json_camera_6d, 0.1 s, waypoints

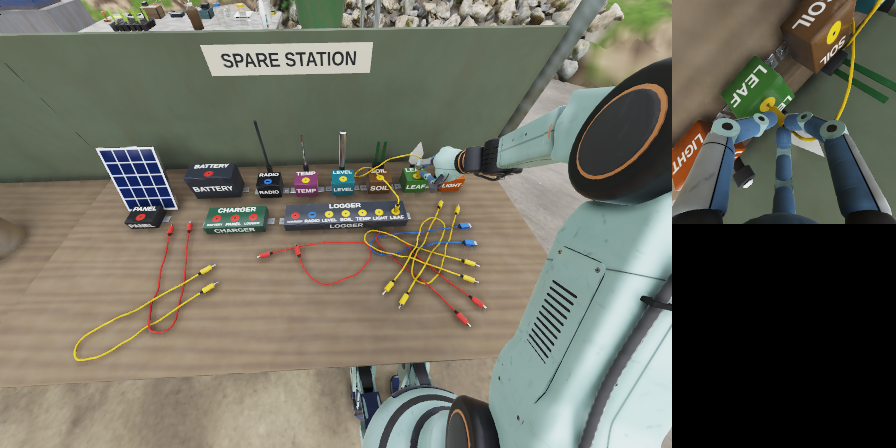R 279 -181 719, -33 -14 93, -29 -93 -24, 8, tips 0 -18 147, 9 4 144, -8 4 144. Base. Head -3 54. Camera 582, 0 -58 -81
{"arm": {"position": [0.279, -0.181, 0.719], "rotation": [-0.899, 0.351, -0.263, -0.291, -0.925, -0.243], "gripper": 0.008, "thumb": [0.000, -0.018, 0.147], "index": [0.009, 0.004, 0.144], "middle": [-0.008, 0.004, 0.144]}, "base": [0.000, 0.000, 0.000], "head": [-0.050, 0.949]}

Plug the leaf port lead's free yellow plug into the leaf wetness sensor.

{"arm": {"position": [0.279, -0.177, 0.724], "rotation": [-0.897, 0.354, -0.264, -0.296, -0.926, -0.235], "gripper": 0.001, "thumb": [0.000, -0.018, 0.147], "index": [-0.002, 0.001, 0.138], "middle": [0.003, 0.001, 0.138]}, "base": [0.000, 0.000, 0.000], "head": [-0.052, 0.947]}
